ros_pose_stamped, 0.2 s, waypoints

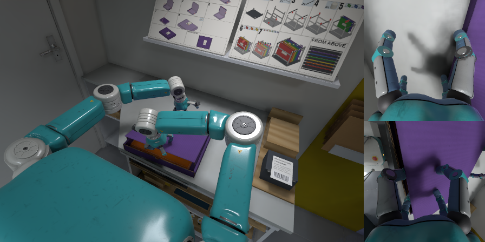R 399 52 84, 39 3 -92, 71 -65 28, 61, tips 0 -37 122, 38 0 124, 0 37 124, -37 0 122. L 681 75 49, 36 -11 -93, -62 -77 -16, 126, tips 0 73 123, 73 0 123, 0 -72 124, -68 0 123. Base. Camera -29 -230 678, 68 31 -67, 46 -89 6
right_pose: {position: {x: 0.3985, y: 0.0517, z: 0.0842}, orientation: {x: 0.889, y: 0.413, z: 0.187, w: 0.069}}
right_gripper: {position: 0.0610}
right_thumb: {thumb_x: 0.0000, thumb_y: -0.0371, thumb_z: 0.1225}
right_index: {index_x: 0.0378, index_y: 0.0000, index_z: 0.1241}
right_middle: {middle_x: 0.0000, middle_y: 0.0373, middle_z: 0.1243}
right_ring: {ring_x: -0.0372, ring_y: 0.0000, ring_z: 0.1219}
left_pose: {position: {x: 0.6805, y: 0.0746, z: 0.0491}, orientation: {x: -0.920, y: 0.342, z: -0.192, w: 0.014}}
left_gripper: {position: 0.1261}
left_thumb: {thumb_x: 0.0000, thumb_y: 0.0731, thumb_z: 0.1225}
left_index: {index_x: 0.0726, index_y: 0.0000, index_z: 0.1226}
left_middle: {middle_x: 0.0000, middle_y: -0.0724, middle_z: 0.1235}
left_ring: {ring_x: -0.0684, ring_y: 0.0000, ring_z: 0.1230}
base: {forward: 0.0000, left: 0.0000, turn_left: 0.000}

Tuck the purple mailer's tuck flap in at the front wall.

right_pose: {position: {x: 0.4054, y: 0.0508, z: 0.0813}, orientation: {x: 0.891, y: 0.410, z: 0.182, w: 0.067}}
right_gripper: {position: 0.0460}
right_thumb: {thumb_x: 0.0000, thumb_y: -0.0255, thumb_z: 0.1200}
right_index: {index_x: 0.0368, index_y: 0.0000, index_z: 0.1232}
right_middle: {middle_x: 0.0000, middle_y: 0.0349, middle_z: 0.1239}
right_ring: {ring_x: -0.0202, ring_y: 0.0000, ring_z: 0.1184}
left_pose: {position: {x: 0.6729, y: 0.0707, z: 0.0468}, orientation: {x: -0.918, y: 0.350, z: -0.184, w: 0.009}}
left_thumb: {thumb_x: 0.0000, thumb_y: 0.0888, thumb_z: 0.1139}
left_index: {index_x: 0.0725, index_y: 0.0000, index_z: 0.1227}
left_middle: {middle_x: 0.0000, middle_y: -0.0715, middle_z: 0.1238}
left_ring: {ring_x: -0.0845, ring_y: 0.0000, ring_z: 0.1131}
base: {forward: 0.0001, left: 0.0000, turn_left: 0.000}
